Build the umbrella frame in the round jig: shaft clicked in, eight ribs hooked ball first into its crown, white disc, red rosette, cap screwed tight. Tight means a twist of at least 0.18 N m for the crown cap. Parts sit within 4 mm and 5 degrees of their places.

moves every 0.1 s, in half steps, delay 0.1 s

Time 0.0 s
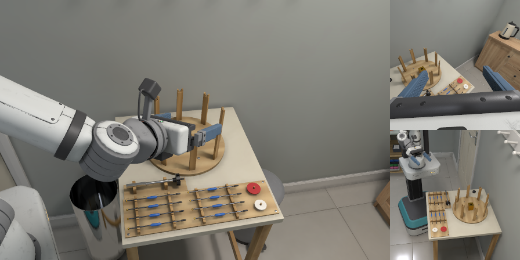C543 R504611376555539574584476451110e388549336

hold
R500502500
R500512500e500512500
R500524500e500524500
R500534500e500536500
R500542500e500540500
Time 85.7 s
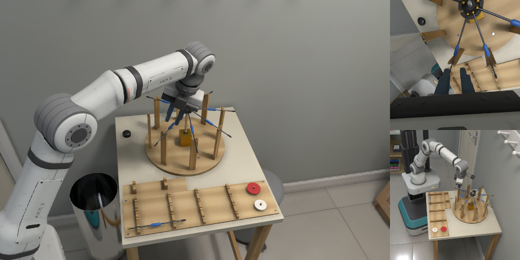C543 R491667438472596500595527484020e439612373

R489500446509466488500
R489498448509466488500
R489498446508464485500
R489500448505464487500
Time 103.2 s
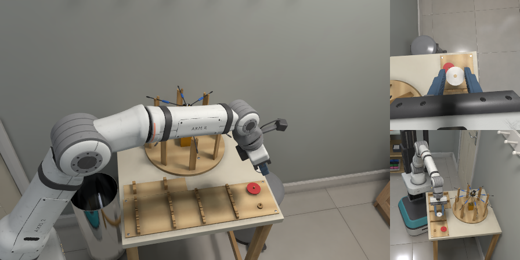C543 R559679406543589511523501403037e450613360

R429462577498482501500
R428472581500482502500
R425480582500482500500
R424486580500480500500
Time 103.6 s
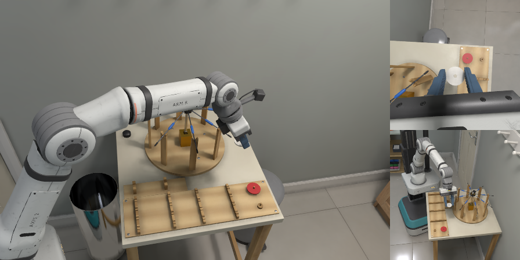C543 R543668424540590516536501407037e442610364

R423490582500480500500
R423492582500482500500
R423494582500482500500
R423494582502480500500
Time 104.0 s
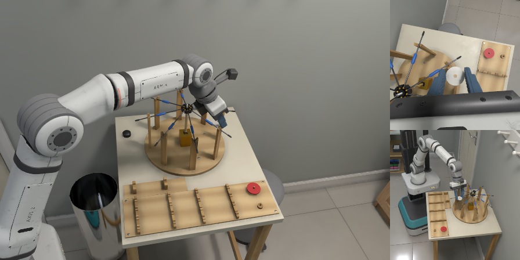C543 R526666442538590521549500413037e436608368

R425494582502482500500
R432496573500484500500
R442500564500486498500
R460504545502490499500
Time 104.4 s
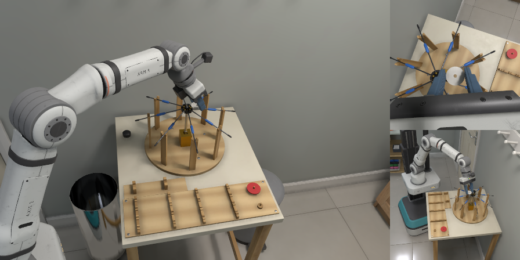C543 R510664459535590526560500420037e431609373

R475508527502492500500
R489506512
hold
hold
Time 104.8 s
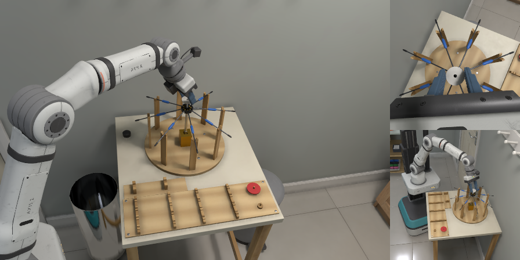C543 R504666466534590529565500424037e429609375

hold
R500506498
R500514498
R502514499
R502512499
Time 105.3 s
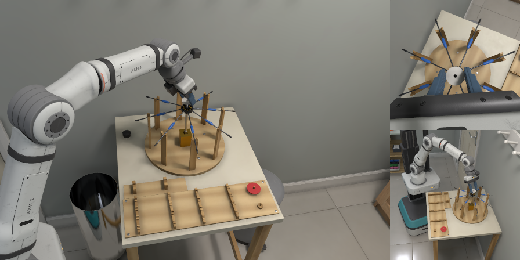C543 R504667466534590529565500424037e429609375

R500512500
R498514500
R498516500
R500518500
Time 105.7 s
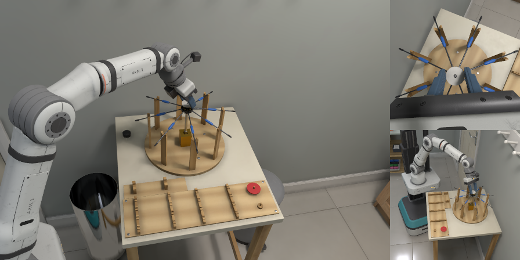C543 R505670466534590529565500424037e430609375

R500512500
hold
hold
hold
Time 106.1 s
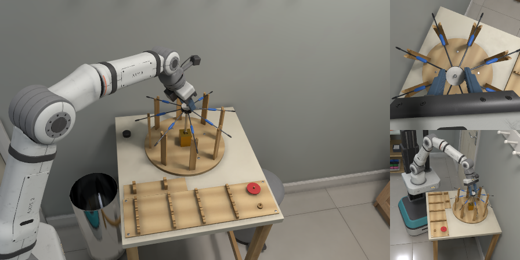C543 R505672466534590529565500424037e430609375

R500500500500500502511
hold
hold
hold
hold
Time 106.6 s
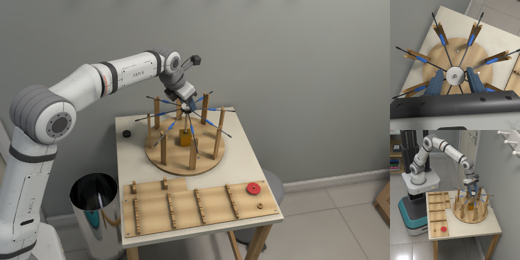C543 R505672466533590529565501424048e430610376

hold
R503492497500502500500
R508482492
R525478475500506498500
R546484456500512498500
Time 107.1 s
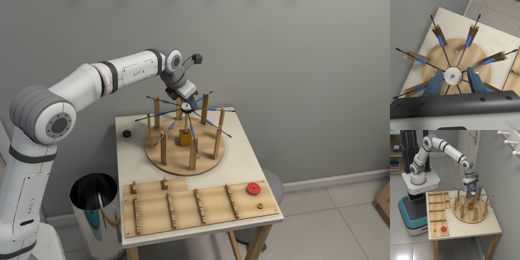C543 R506670465534590528564501423048e430610375

R565492438500514500510
R582500420498518500500
R580506421500518498500
R576512427500518498500
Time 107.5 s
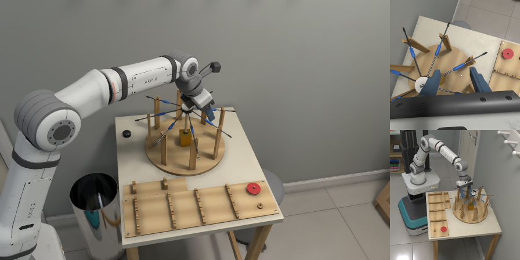C543 R520669451537590525554501416058e434609371

R579516425500518498500
R578522427500518498500
R574528428500518498500
R574534428500518498500
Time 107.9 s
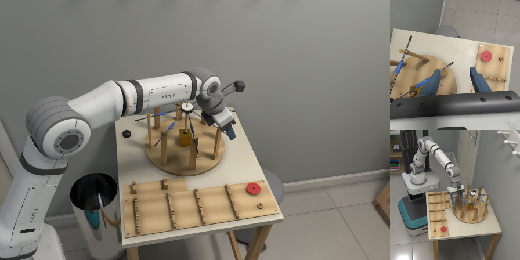C543 R535673437540589521544501410058e440610367

R571544431500518498500
R566554436500516498500
R558566443501514496500
R547580452501510496500
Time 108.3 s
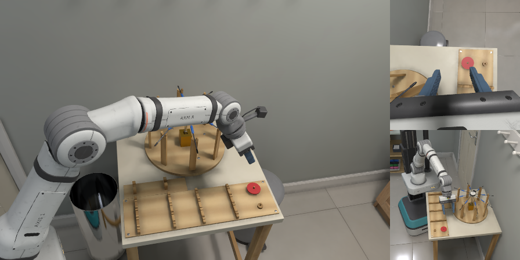C543 R552684420544588516531501405058e447613365

R535588468500508498500
R521588481
R509574490500502500500
R501550496
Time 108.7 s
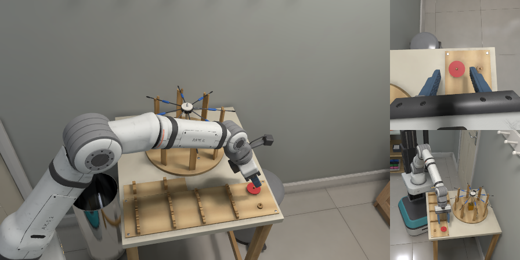C543 R559702414546588514527501404058e455618365

R498528500
R498510500
R500502500
hold
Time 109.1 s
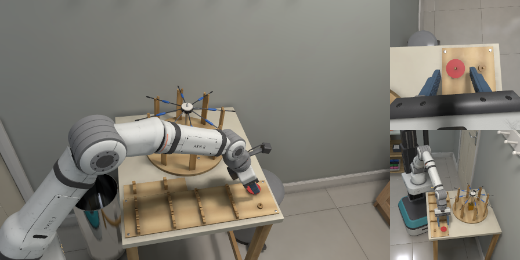C543 R559708414546588514526502403058e457620366

hold
R504508501
R508520502
R514528503
R516528504
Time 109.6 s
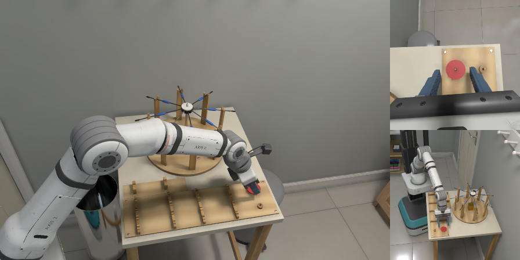C543 R560710414546588514526501403058e458621367

R512524503
R508520502
R504508501
R502502500
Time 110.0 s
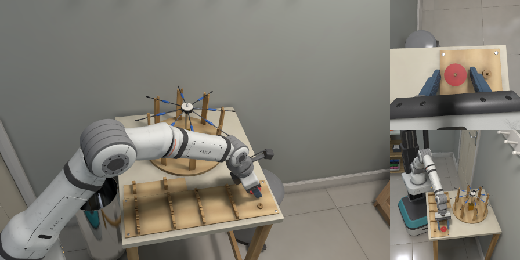C543 R562715415546588514526501403058e461624368

hold
R500500500500500500482
hold
hold
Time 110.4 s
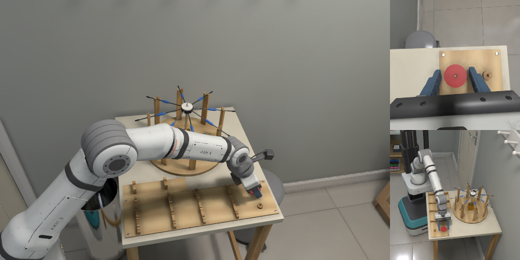C543 R563716415546588514526501403051e462625368

hold
hold
hold
R500500500500500500493
R500500500500500500504
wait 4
R500484500
R500462500
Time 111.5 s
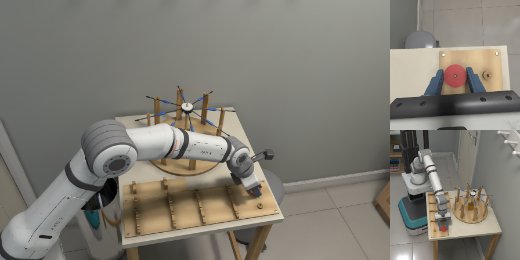C543 R563716415546588514526501403045e462625368

R500434500
R500414500
R493400504
R487394511500498500500
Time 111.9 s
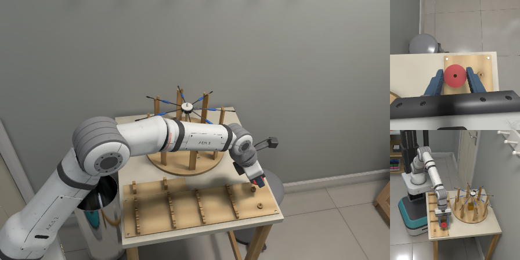C543 R563703415546588514526501404045e459621366

R473398524500494500500
R462406536500492500500
R446420548500488502500
R436434556500486502500
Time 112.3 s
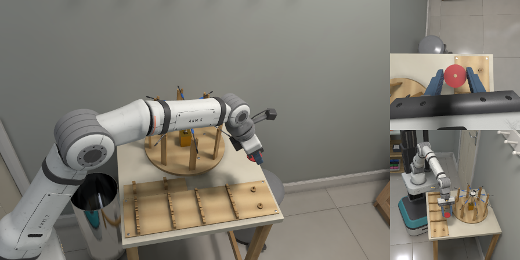C543 R556679421545588516531501405045e451616365

R428448562500484502500
R423458567500484500500
R420470570500482500500
R418476572500482502500
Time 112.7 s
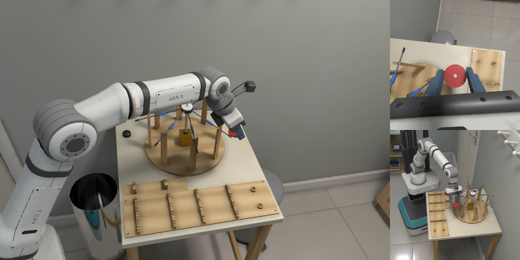C543 R542669433543588520540501409045e443611367

R416484571500482502500
R416488571500482500500
R415492573500482500500
R418494572500482500500
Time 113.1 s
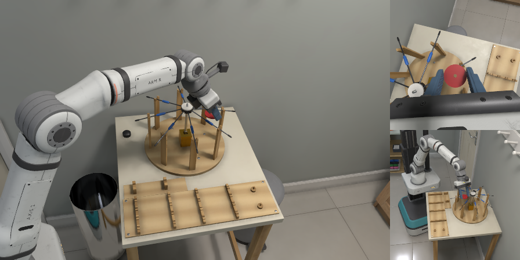C543 R522665451539588526554501416045e435609370

R425498566500484500500
R437500554502486500500
R457504539502490500500
R474506522500494500500
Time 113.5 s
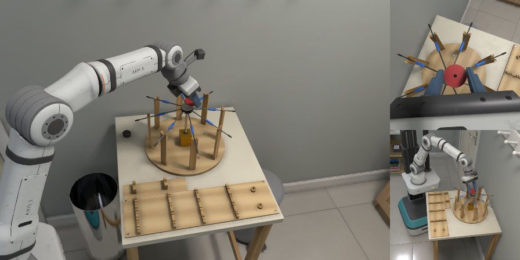C543 R507665464536588530563501422045e429608373

R487506511500496500500
hold
hold
hold
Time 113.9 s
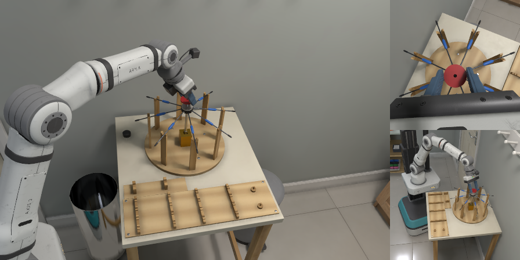C543 R504666466536588531565501424045e428608374

R500504498
R502510499
R502514499
R500514498
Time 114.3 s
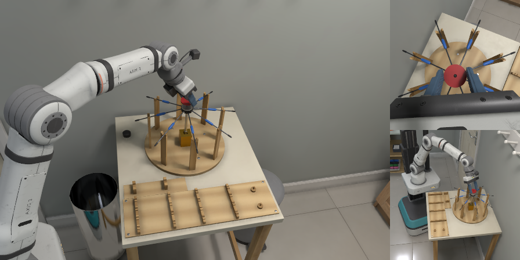C543 R505667466536588531565501424045e428608374

R498512500
R500512500
R500514500
R500514500
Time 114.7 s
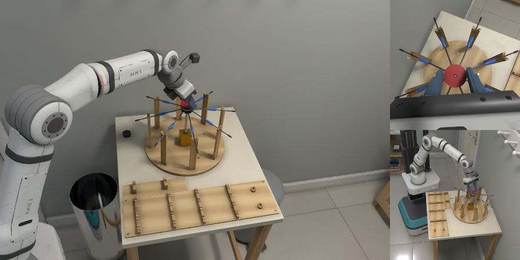C543 R505670466536588531565501424045e429609374

hold
hold
hold
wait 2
R500500498500500500511
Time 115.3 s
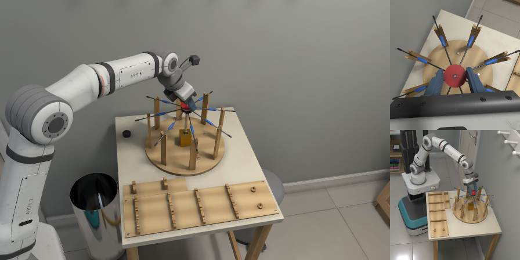C543 R505672466536588531565501424045e429609374

hold
hold
hold
R496492501
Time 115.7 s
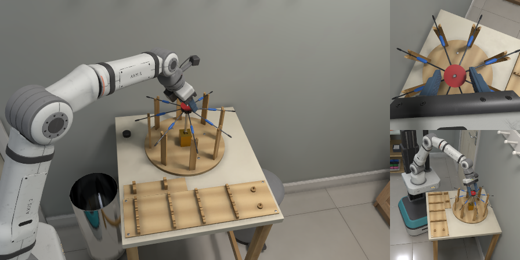C543 R505672466536588531565501424056e429609374

R487480503
R463474507500496498500
R431480511500492498500
R405490515500490500490
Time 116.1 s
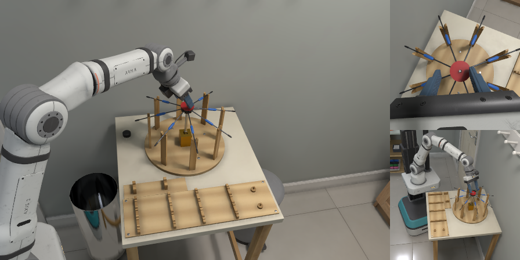C543 R501669467536588532565501424056e427608373

R392500518500490500500
R390510519500490500500
R390520519500488500500
R395534517502488500500
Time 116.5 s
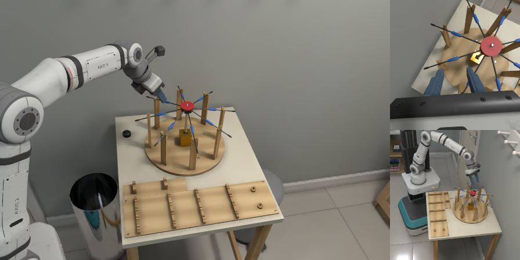C543 R476669471534588535572500430046e417604369

R403546517502488500500
R416558514500488500500
R431568511500490500500
R449574508502490500500
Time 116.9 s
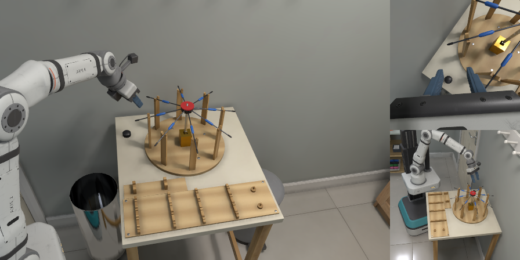C543 R456680474531587538577500437046e411602368

R461580507502490500500
R474584504500492500500
R483586502500494500500
R492574500500494500500
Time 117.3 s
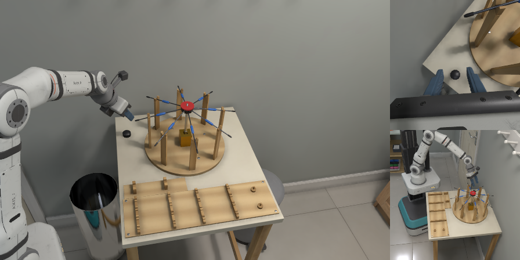C543 R449698476529587540581500442046e410604372

R498554501
R500532500
hold
hold
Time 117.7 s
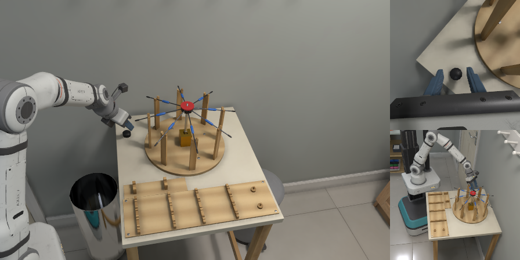C543 R448708476528587541582500443046e411606377

hold
hold
R500512500
R500526500
R500536500
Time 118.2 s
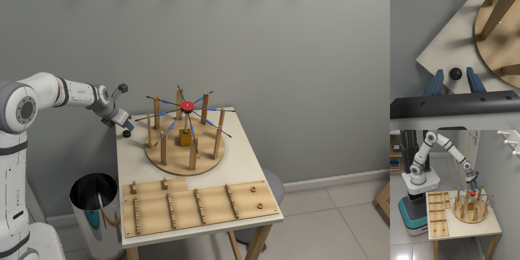C543 R448709476528587541582500443046e411606378

R500538500
R500532500
R500526500
hold
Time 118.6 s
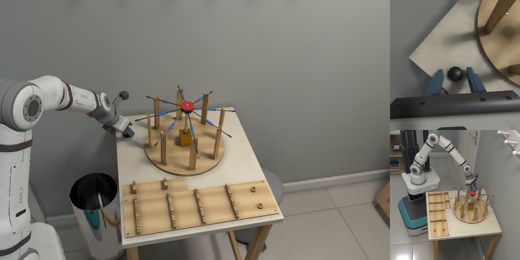C543 R448717476528587541582500443046e413609382

hold
hold
R500500500500498500481
hold
